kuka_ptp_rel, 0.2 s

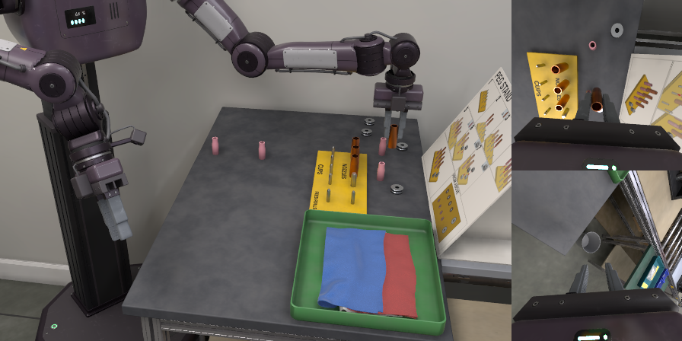R joints 101 46 -117 107 -52 -26 56, 574 -192 1003, 53 0 -85, 85 0 53, 31. L joints 36 22 24 59 15 -100 85, 546 552 944, 1 0 -100, 75 66 1, 21. Torso joints 820. Base. Camera 1357 -510 1604, -68 53 -51, 62 79 -1

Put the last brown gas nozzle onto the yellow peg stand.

R: PTP_REL {A1 0.00, A2 -0.07, A3 0.02, A4 -0.01, A5 -0.05, A6 -0.02, A7 0.06}
L: PTP_REL {A1 -3.93, A2 -3.31, A3 -3.24, A4 8.00, A5 2.77, A6 -3.37, A7 2.18}
L: GRIP(16.8)
